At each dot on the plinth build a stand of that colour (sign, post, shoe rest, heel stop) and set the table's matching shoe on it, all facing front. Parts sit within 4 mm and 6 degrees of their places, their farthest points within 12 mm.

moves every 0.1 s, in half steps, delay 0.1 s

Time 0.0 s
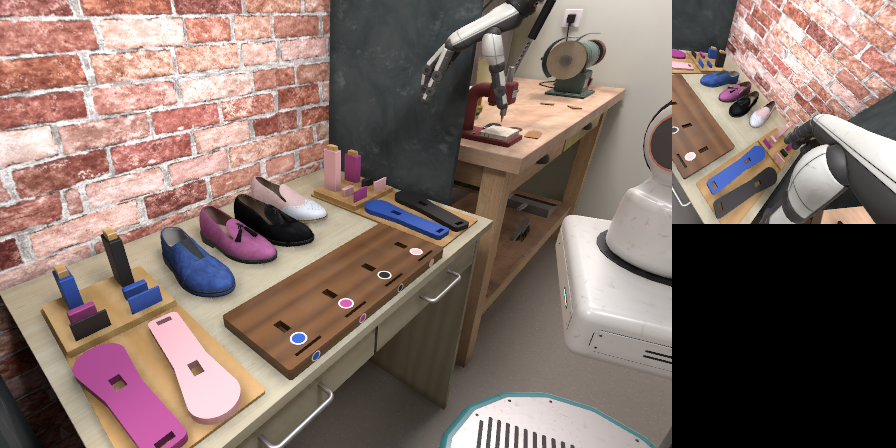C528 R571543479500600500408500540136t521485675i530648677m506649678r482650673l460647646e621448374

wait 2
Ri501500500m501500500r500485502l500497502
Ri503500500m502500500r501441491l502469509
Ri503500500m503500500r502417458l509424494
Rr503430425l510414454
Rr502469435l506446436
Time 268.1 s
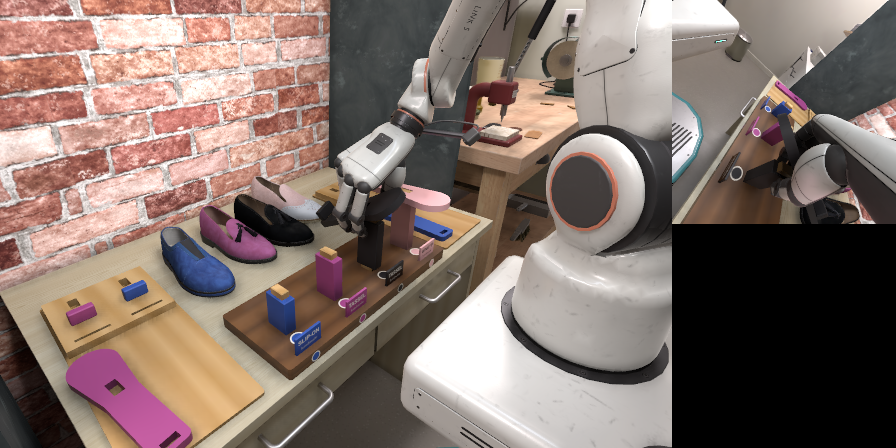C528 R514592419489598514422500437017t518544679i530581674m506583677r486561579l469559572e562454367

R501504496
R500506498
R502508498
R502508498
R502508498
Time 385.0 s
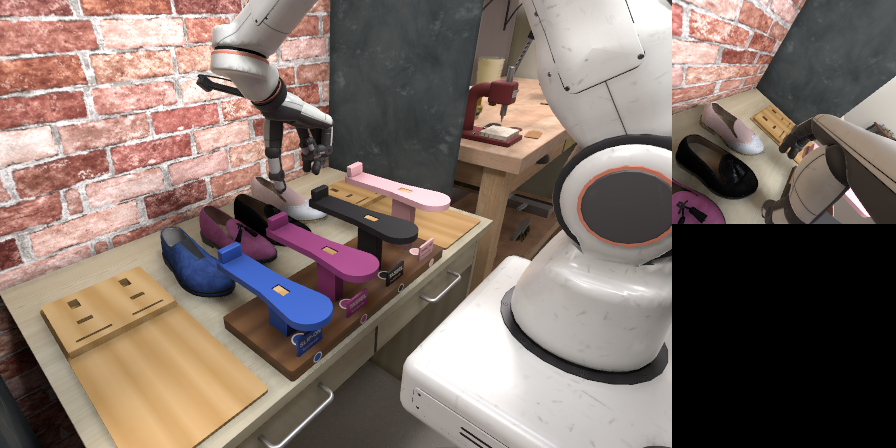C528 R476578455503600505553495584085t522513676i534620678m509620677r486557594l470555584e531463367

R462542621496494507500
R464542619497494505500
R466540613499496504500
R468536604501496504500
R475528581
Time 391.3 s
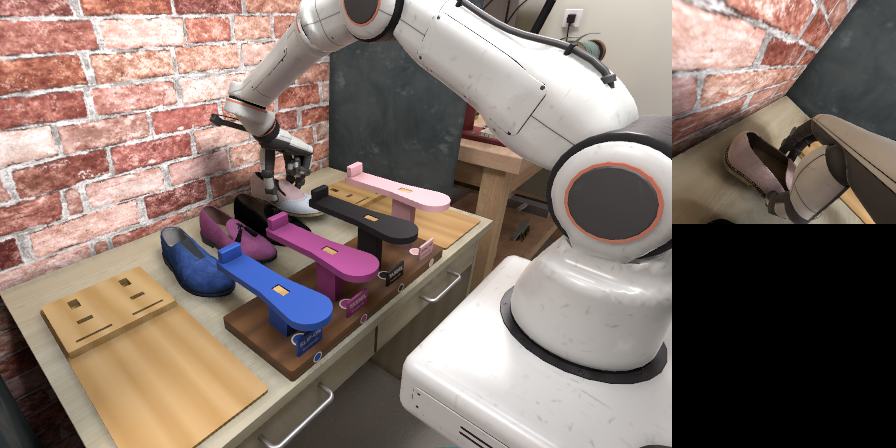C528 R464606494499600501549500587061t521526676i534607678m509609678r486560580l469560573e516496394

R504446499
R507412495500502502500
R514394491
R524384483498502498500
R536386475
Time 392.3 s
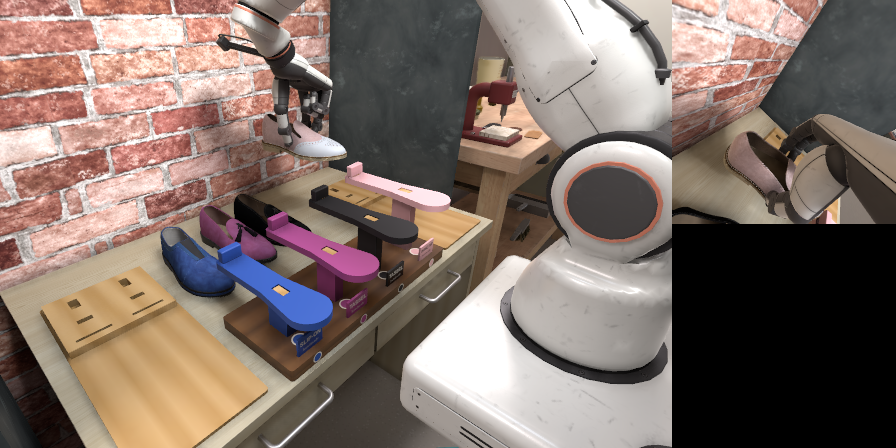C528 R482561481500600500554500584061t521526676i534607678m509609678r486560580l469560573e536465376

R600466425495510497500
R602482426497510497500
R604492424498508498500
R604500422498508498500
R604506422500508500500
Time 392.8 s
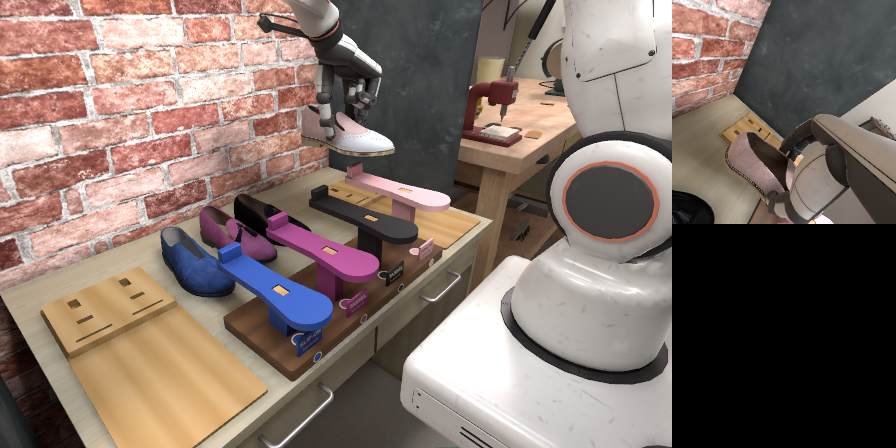C528 R508555461500600499560501580061t521526676i534607678m509609678r486560580l469560573e555451356

R604512424500508500500
R599516427502508500500t503524496r500501499
R580526441502508500500
R558538457500508500500
R532544476
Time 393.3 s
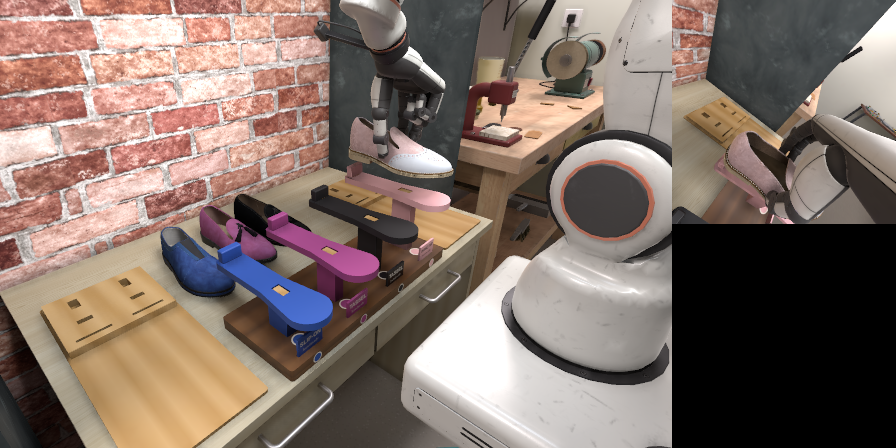C528 R533561443497600501565501576061t522526676i534607678m509609678r486561579l469560572e569448340

R512540490498504498500
R502524498
hold
hold
hold
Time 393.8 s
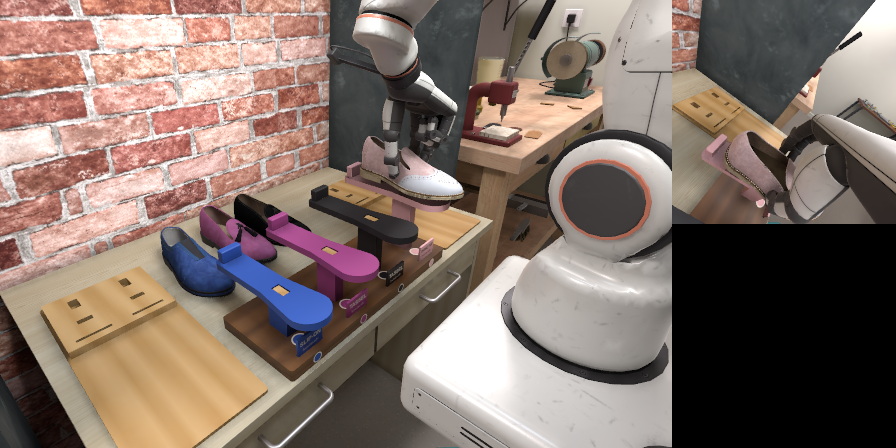C528 R535568442498600501567500574061t522526676i534607678m509609678r486561579l469560572e568448342

hold
hold
R502500500
hold
R500500500
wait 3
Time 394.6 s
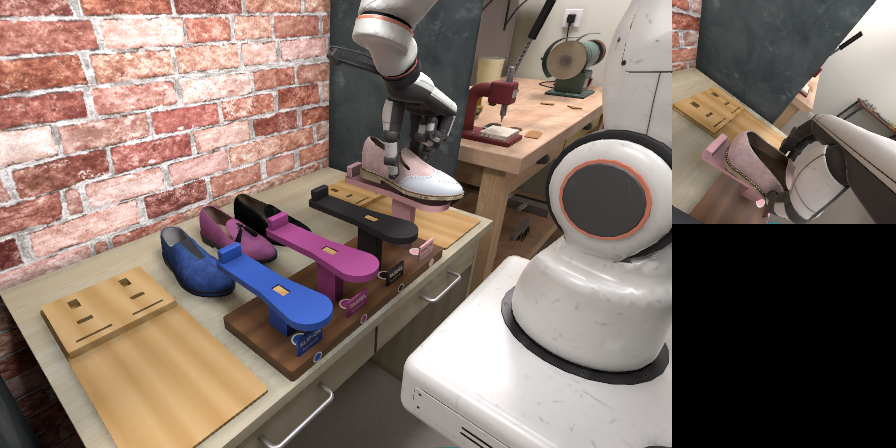C528 R535568442499600501567500574061t522526676i534607678m509609678r486561579l469560572e567448342

R500500500
R498504502502498500500
R496508501502498502500
R496508501502498502500
R498508500
R500508498502500502500t501525495i498487498m500489498
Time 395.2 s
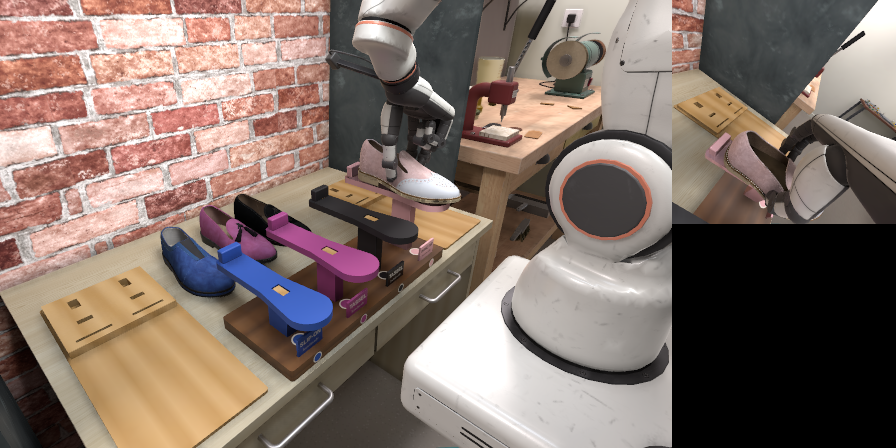C528 R534570442498600502566500575061t522526676i534607678m509609678r486561579l469560572e567448343

R502510498
R502510498502500502500
R500498500500500500500
hold
hold
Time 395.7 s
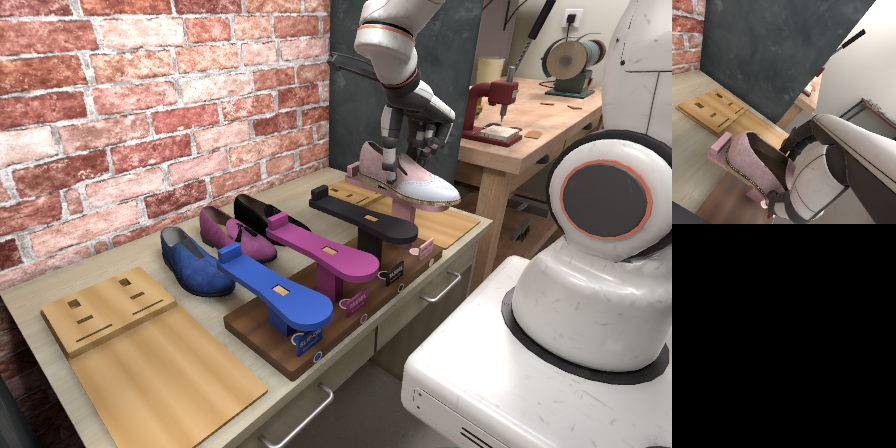C528 R534571442497600502566500575060t521526676i533607678m509609678r486561579l469560572e567448343

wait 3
Rt502523496
R502500498t501511498i500494499m500495499
Rt500499500i500501500m500500501
Rm500501500
Rt500499500i500502500m500502500
Rt500499500i500502500m500502500
Rt500498500i500503500m500503500
Rt499493500i500507500m500507500r500497504l500500503
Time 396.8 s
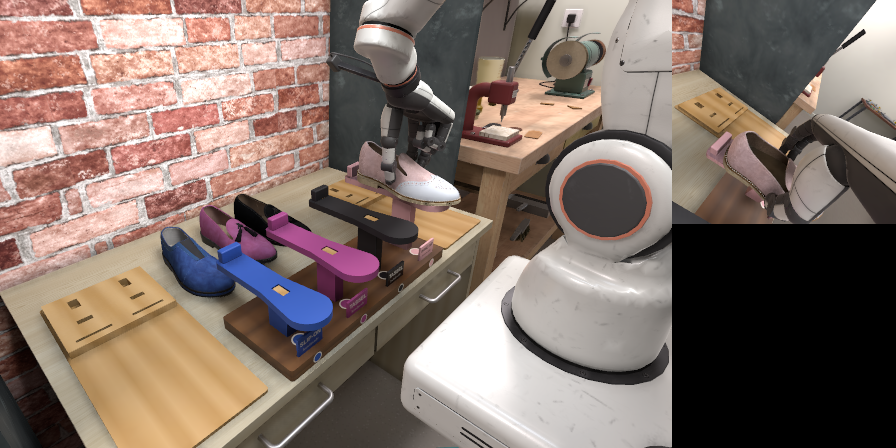C528 R534571442497600502566500575069t522522677i533611678m509613678r486561579l469560572e567448343

Rt499493500m500507500r500497509l501497507
Rt500495500i500503500m500503500r500497509l502495506
Rt500499500m500499500r500499504l501497506
Rt500501500m500497500r500500503l500500504
Rt500501500r500500503l500501504
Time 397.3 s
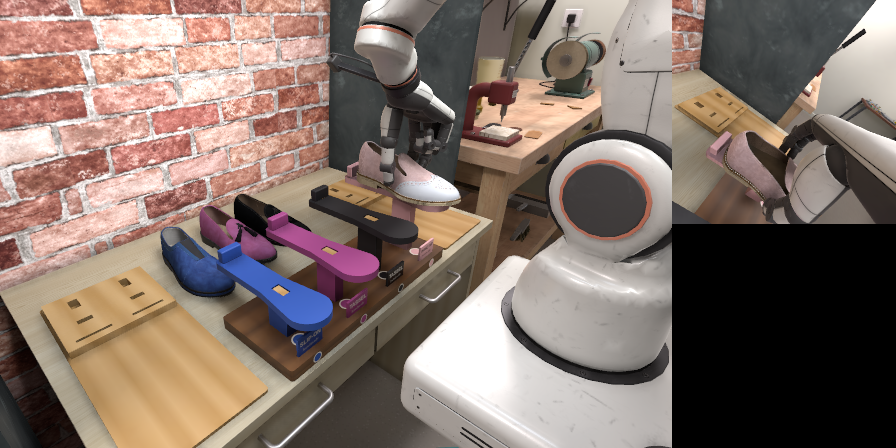C528 R534571442497600502566500575080t521516677i533617678m509617678r486557589l469556581e567448343

Rl501500503
Rr500500503
Rm500501500r500500503
R500486500t500499500i500501500
R500464500
R496444501500484500500
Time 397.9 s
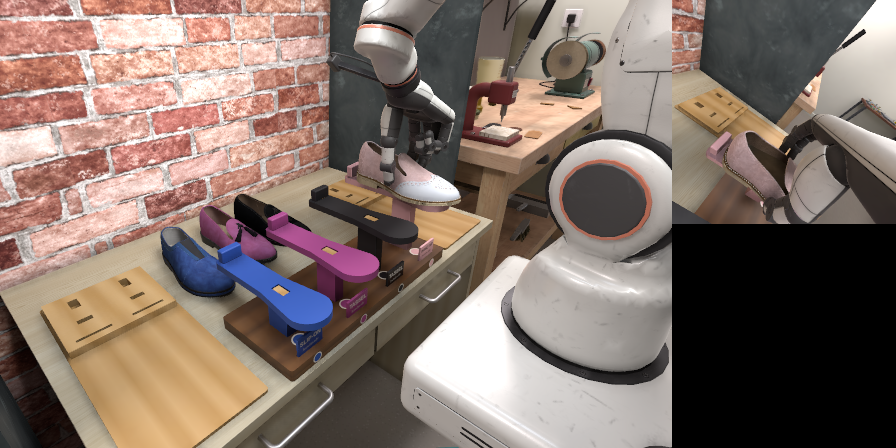C528 R534569442497600503566500575079t521516677i533617678m509617678r486557594l470556584e568448341

R492438500500458500500
R482442500498440500500
R467450501498436500500
R452462506498436502500
R440474506496436501500
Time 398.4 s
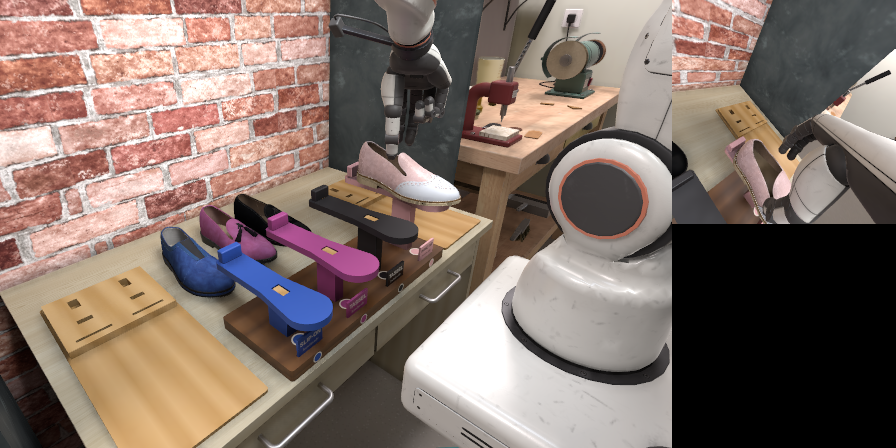C528 R528554442497600499526501597080t521516677i533617678m509617678r486557594l470556584e576448329

R429484505496438501500
R421492508496440501500
R415502506496442499500
R411510506496442501500
R409516505496442501500
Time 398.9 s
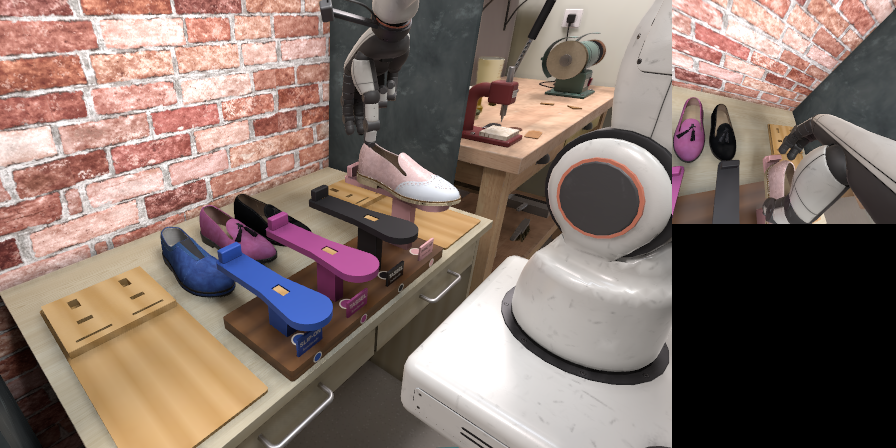C528 R508552444502600494469506595080t521516677i533617678m509617678r486557594l470556584e570448337

R411520506498444502500
R411524504500444502500
R411530504499444504500
R415534504499444504500
R417536505501442506500
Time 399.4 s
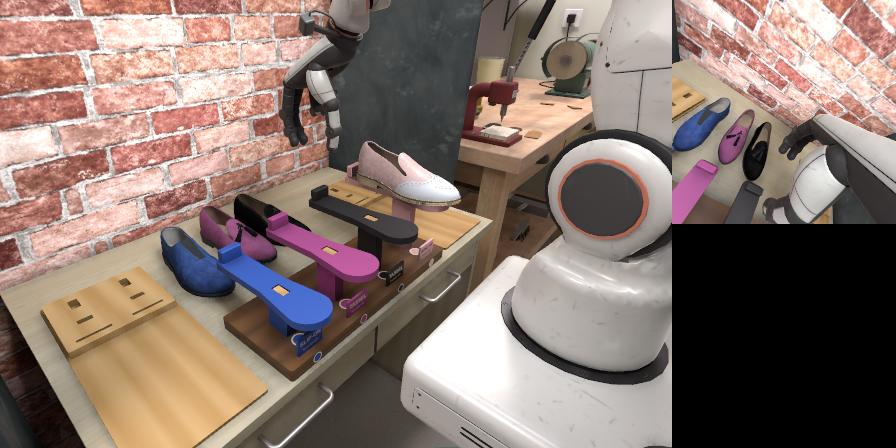C528 R484558445507600495424509564080t521516677i533617678m509617678r486557594l470556584e559450355

R419538505501442506500
R419542507501440506500
R423544506498438508500
R425548507498434508500
R427550507498432510500
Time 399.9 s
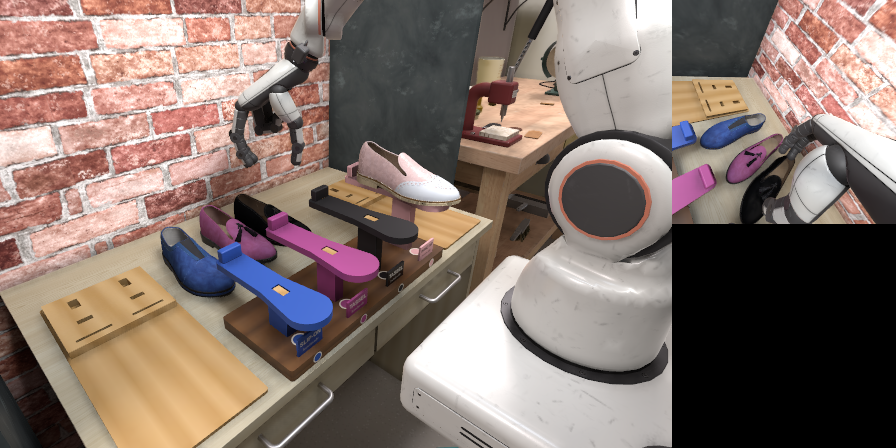C528 R462569448507600500401507512080t521516677i533617678m509617678r486557594l470556584e543461375

R432554504496430507500
R438554501496430507500
R443556498497432505500
R450556495497436503500
R458554495495440503500
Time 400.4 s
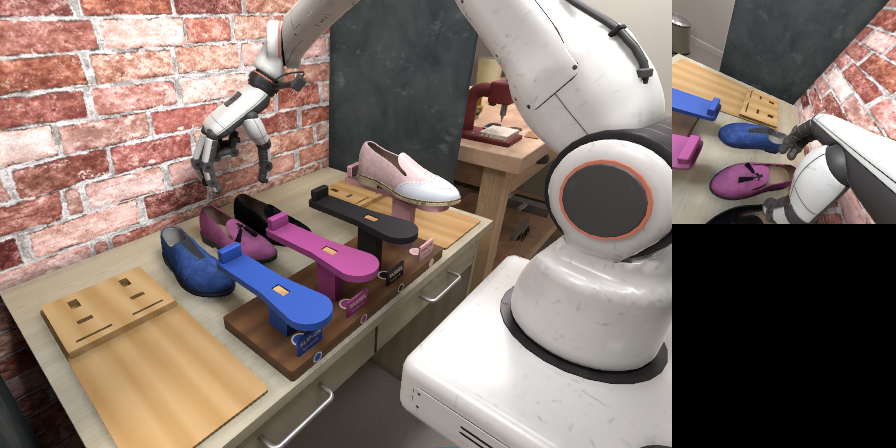C528 R444583449502600502415502448080t521516677i533617678m509617678r486557594l470556584e526486394

R466546495498446502500
R477538495498458502500
R485524495498472500500
R495512497500486500500
hold
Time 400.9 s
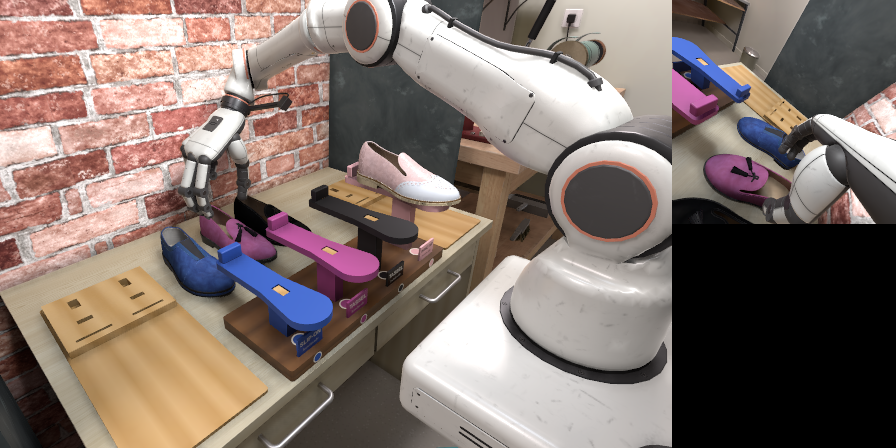C528 R437592448500600500442500419080t521516677i533617678m509617678r486557594l470556584e516507401

hold
hold
hold
hold
R503498497
hold
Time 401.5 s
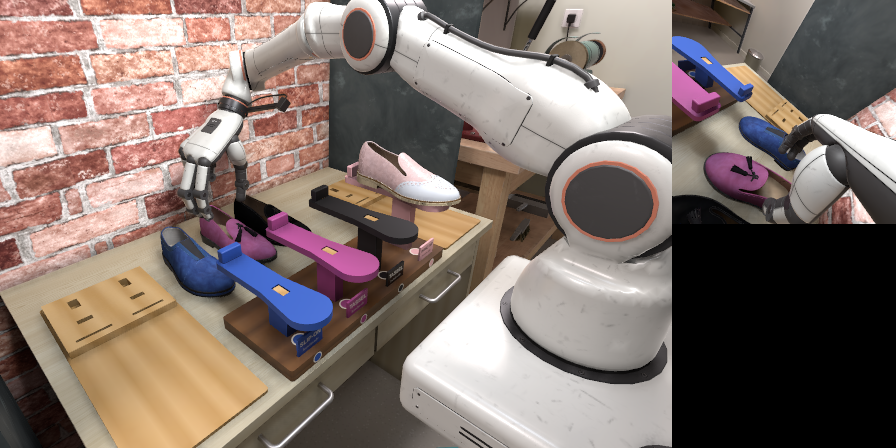C528 R437593448500600501442501418080t521516677i533617678m509617678r486557594l470556584e517507401

R502498498
hold
hold
R502514498
R502530498498500498500
R502542498
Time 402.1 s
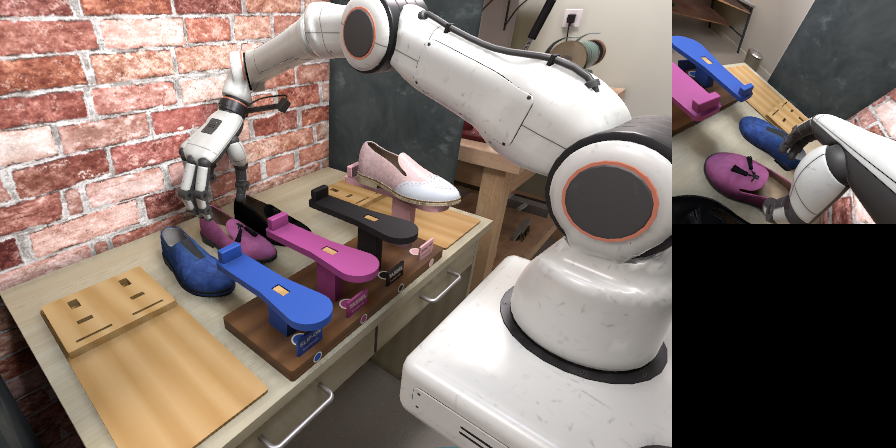C528 R437595448501600500442501419080t521516677i533617678m509617678r486557594l470556584e516509401

R502544498
R502546498
R502544500
R502536498
R502524498
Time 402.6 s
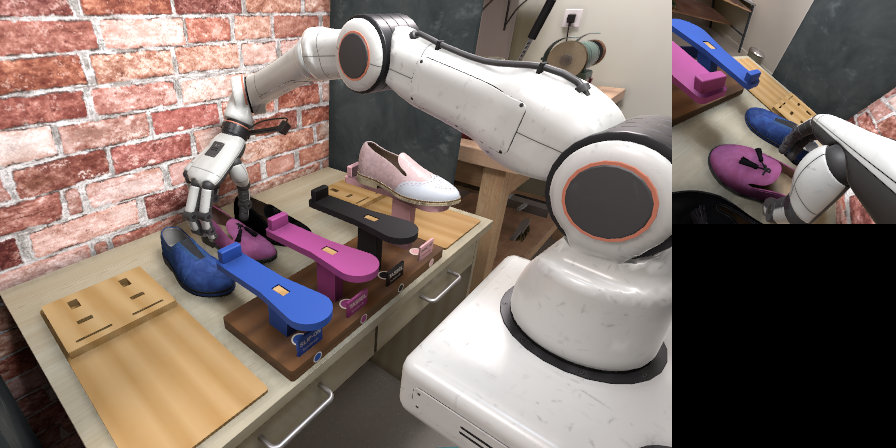C528 R437608448502600500442501418080t521516677i533617678m509617678r486557594l470556584e515515403

R502512498
hold
hold
hold
hold
Rt500503500i500497500m500497500
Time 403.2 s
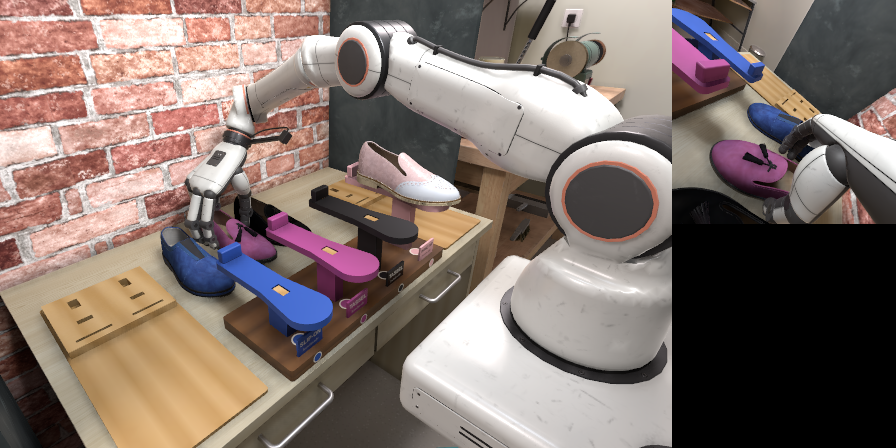C528 R437610448501600500442501418080t521516677i533617678m509617678r486557594l470556584e515516403

Rt500505500i500495500m500495500
Rt500505500m500495500
Rt500505500i500495500m500494500
Rt500499500i500495500m500494500
Ri500495500m500494500
Ri500495500m500494500
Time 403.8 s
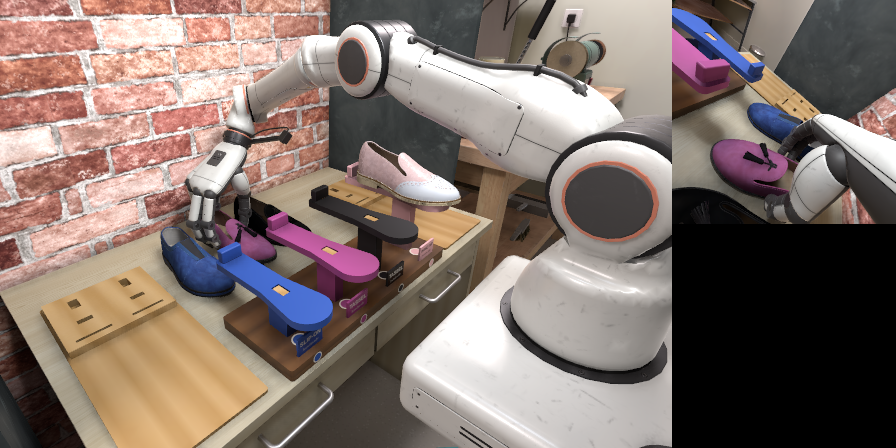C528 R437610448501600500442501418067t521520677i533609678m509608678r486557594l470556584e515516403

Ri500495500m500494500
Ri500499500m500494500
Rt501511499i500497499m500496498r500501498l500500499
Rt501522497i499492498m500493497r500500496l500500496
Rt502530496i499488498m500490496r500500496l501500496
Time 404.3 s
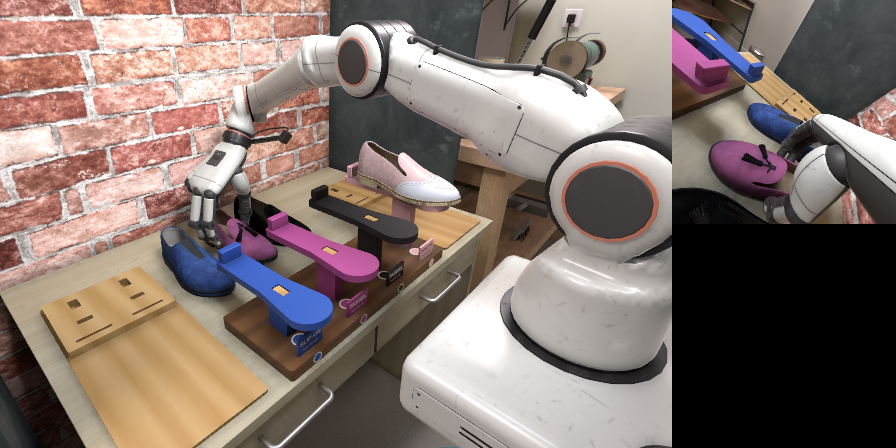C528 R437610448501600500442501418063t521519676i533605678m509603678r486557593l470556584e515516403

Rt502527496m500488496r500500496l501501496
Rt502528496i499486498m499486496r500500496l501501496
Rr500500496
Rr500501496l500501497
Rr500501496l500501497
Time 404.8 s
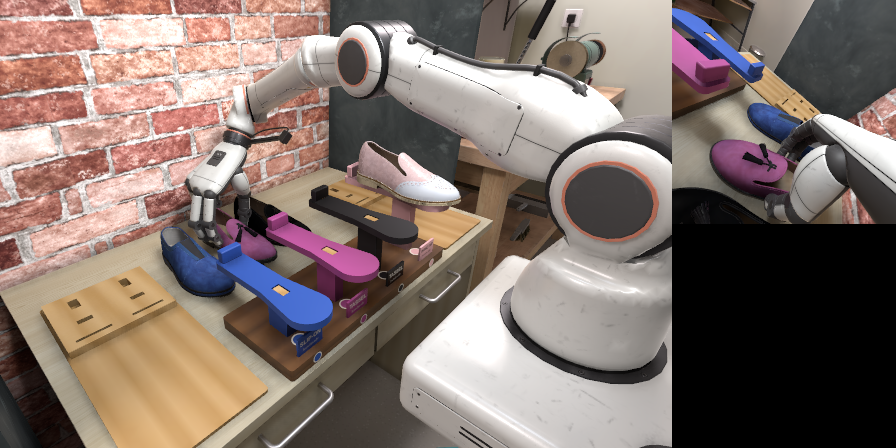C528 R437610448501600500442501418061t521521677i533605678m509603678r486557586l470557577e515516403

R502494500
R502474500r499501496l500501497
R502446498
R503410495
R508386491500502500500r500502499l500501499
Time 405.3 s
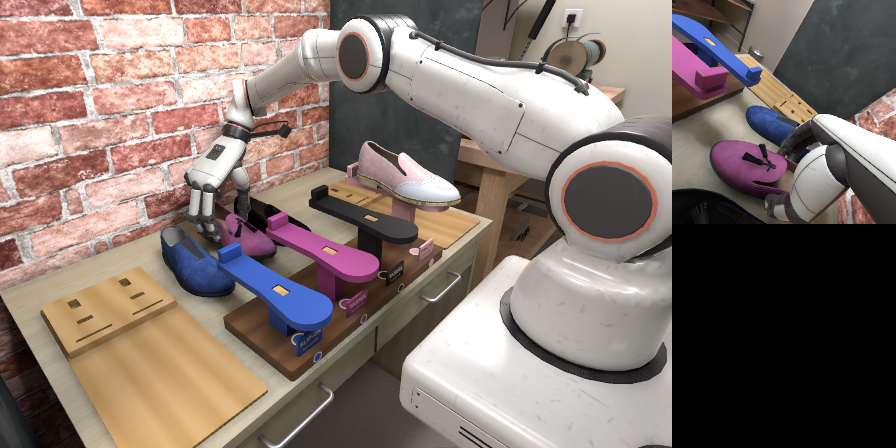C528 R437603448501600500442501418061t521521677i533605678m509603678r486558581l469559573e516509401

R513374486
R523376480500502498500
R533392468499502496500r499502499
R546408457499504496500
R561434445497504497500
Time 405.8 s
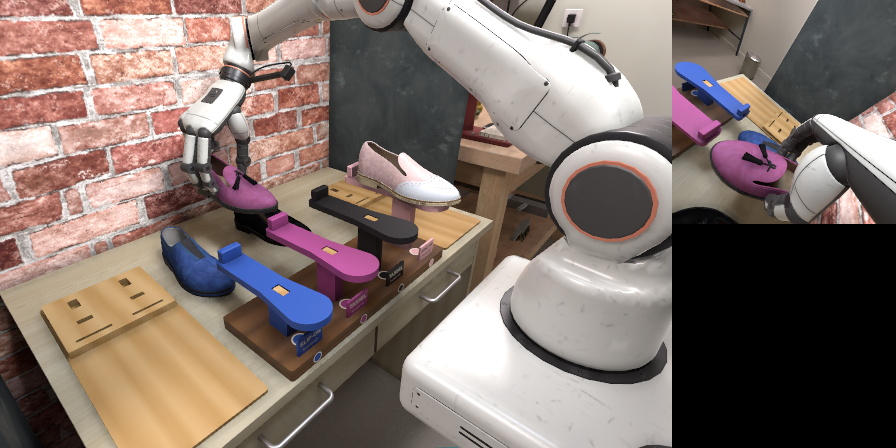C528 R443572442502600501440502420061t521521677i533605678m509603678r486561580l469560572e524485392

R571452435497504497500
R581472427498504498500
R589480419498506498500
R596490416
R598498414497504497500
